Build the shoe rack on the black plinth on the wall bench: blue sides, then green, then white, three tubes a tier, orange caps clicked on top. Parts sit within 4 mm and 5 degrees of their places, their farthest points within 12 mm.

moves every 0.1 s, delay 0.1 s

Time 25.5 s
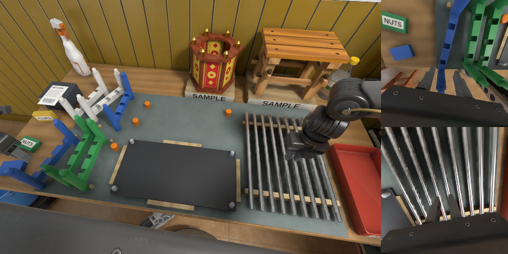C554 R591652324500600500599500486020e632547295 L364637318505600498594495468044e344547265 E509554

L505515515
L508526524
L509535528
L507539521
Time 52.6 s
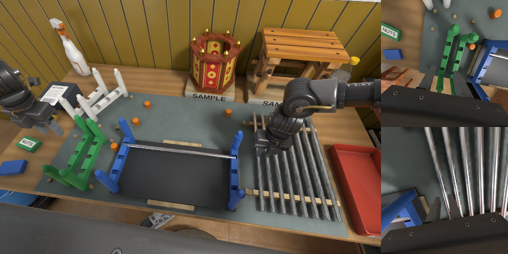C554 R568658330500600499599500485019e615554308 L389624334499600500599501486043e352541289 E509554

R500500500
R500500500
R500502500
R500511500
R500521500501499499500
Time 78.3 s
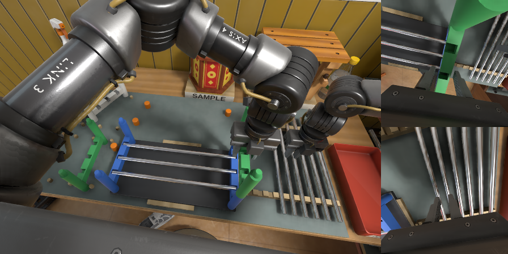C554 R592652327501600500599499487020e633553294 L540621313498600500599502486044e486527325 E509554

L480467502500487500500
L464478504501477500500
L450493507501467501500e457489517
L442504508500461501500e453490516
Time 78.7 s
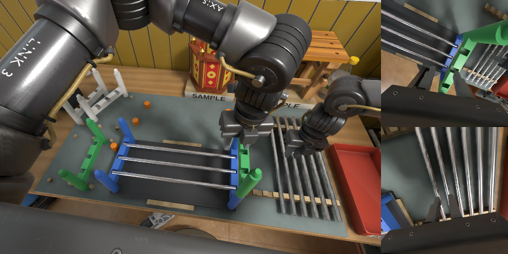C554 R592652327501600500599499487020e632553294 L529611314499600501599501511044e477520328 E509554

L439507508500459501500e449497517
L439508506500460501500e447505516
L440509506501459501500e446508514
L440509507501459501500e445508510
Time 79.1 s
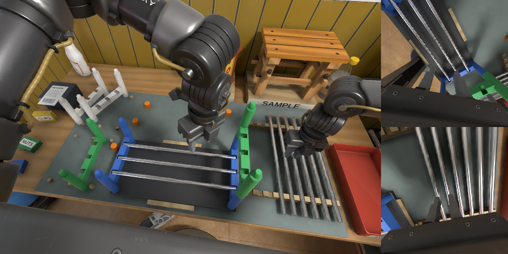C554 R592652327501600500599499487020e633553294 L503614317498600500576502565044e456519335 E509554

L440508507501459501500e444507506
L439508507501459501500e441507502
L439508507501459501500e440507498
L441508507501460501500e439508494
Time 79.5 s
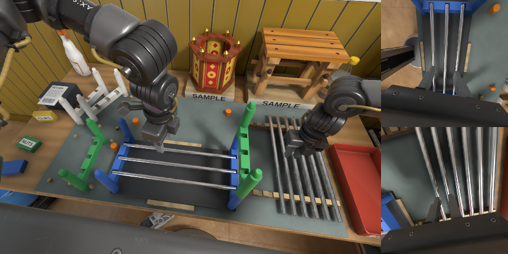C554 R592652327501600500599499487020e633553294 L478617320497600500526501597044e431522338 E509554

L440508507501459501500e439508488
L440508507501459501500e438509483
L439508507502459501500e436509478
L440508507502460501500e438509473
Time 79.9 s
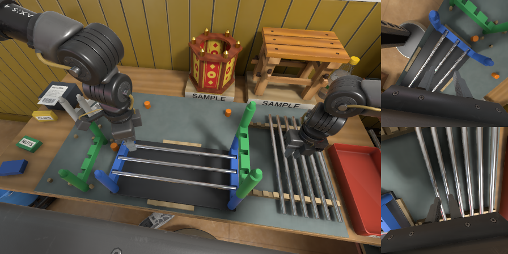C554 R592652327501600500599499487020e633553294 L452621323496600500466499594044e404526333 E509554

L441508507502460501500
L440508507502459501500
L440508507502459501500
L442508507502461500500
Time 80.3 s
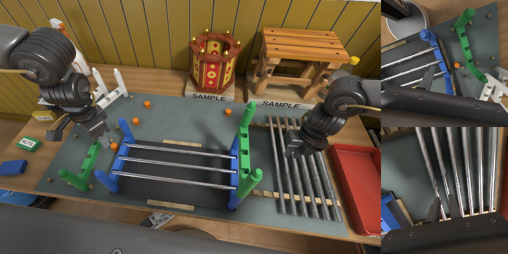C554 R592652327501600500599499487020e633553294 L427624326496600500419497559044e379531320 E509554

L445507507502463501500
L457506505501471501500e473508470
L472504503501481501500
L487501502501490501500
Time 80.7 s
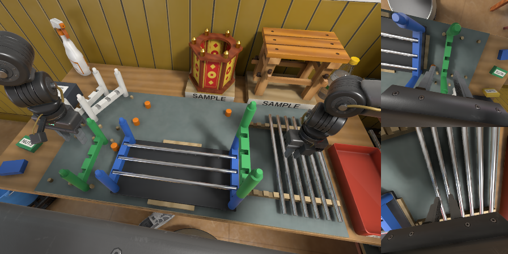C554 R592652327501600500599499487020e633553294 L407627329496600500401496515044e362536304 E509554

L496500501
hold
hold
L500509500
